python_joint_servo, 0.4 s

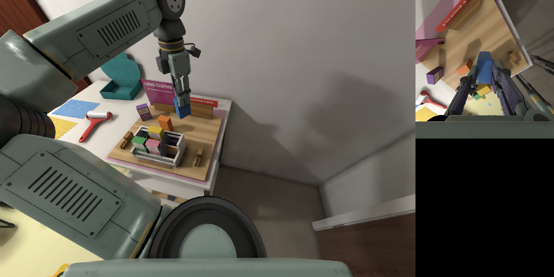R joints -71 116 69 102 59 102 12, 646 90 219, 1 0 -100, -79 -61 0, 27. Torso joints 578. Base. Camera 232 0 502, 63 0 -78, 0 -100 0
arm.servo_j([-1.244, 2.033, 1.203, 1.788, 1.030, 1.786, 0.217])
arm.gripper.move(0.027)
torso.move(0.578)
base.move(0.000, 0.000, 0.000)

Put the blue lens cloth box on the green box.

arm.servo_j([-1.300, 2.034, 1.133, 1.718, 1.018, 1.885, -0.208])
arm.gripper.move(0.025)
